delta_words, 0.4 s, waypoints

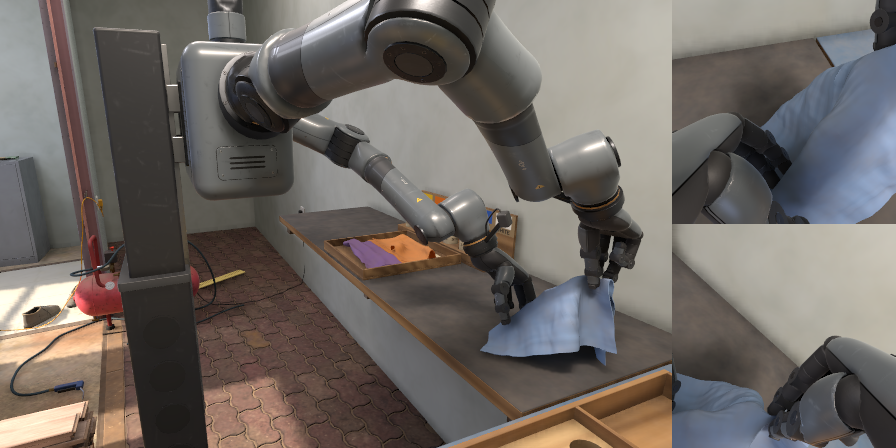R 418 258 633, -1 100 0, 88 1 48, 0, tips 15 40 125, 24 54 125, 6 53 126, -14 43 56. L 328 366 705, -6 82 -57, -85 -34 -41, 38, tips 17 -18 124, 26 -73 125, 6 -71 124, -13 -40 66. Base. Camera 1218, 0 25 97, 100 1 0

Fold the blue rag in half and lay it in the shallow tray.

R right 0 tipaway 0t504526490i499488495m500488494r500500500 L right 0 tipaway 1 close 15t500492500i499509500m500508500r500499500 B500500500
